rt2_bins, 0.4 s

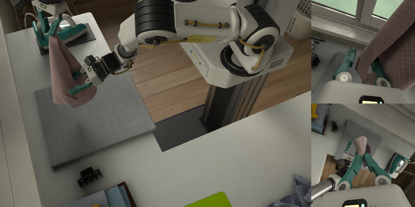R 541 -75 427, 30 6 -95, 62 -77 15, 1. L 539 -34 227, 97 5 -24, 5 -100 0, 33. Camera 533 599 956, -24 -52 -82, -91 41 1

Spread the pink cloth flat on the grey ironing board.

0 128 128 128 128 128 128 255 128 128 128 128 128 128 138
